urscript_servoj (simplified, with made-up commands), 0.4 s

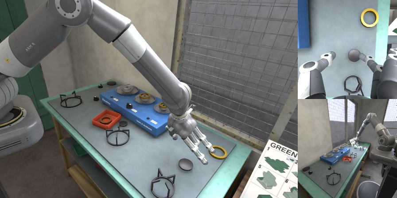R joints 35 44 -1 93 17 35 19, 637 -346 983, 34 1 -94, 8 -100 2, 71, tips 0 -48 176, 30 122 159, 0 46 178, -30 125 157. Torso joints 867. Base. Camera 125 -688 1515, 57 66 -48, 77 -63 5
servoj([0.6110, 0.7712, -0.0203, 1.6158, 0.3050, 0.6082, 0.3306])
rq_move(137)
set_thumb([0.000, -0.048, 0.176])
set_index([0.030, 0.122, 0.159])
set_middle([0.000, 0.046, 0.178])
set_ring([-0.030, 0.125, 0.157])
set_torso([0.867])
set_base([0.000, 0.000, 0.0000])

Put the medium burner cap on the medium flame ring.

servoj([0.6878, 0.8802, 0.0000, 1.5506, 0.3321, 0.5642, 0.2704])
rq_move(136)
set_index([0.030, 0.126, 0.155])
set_middle([0.000, 0.047, 0.178])
set_base([0.000, 0.000, 0.0002])
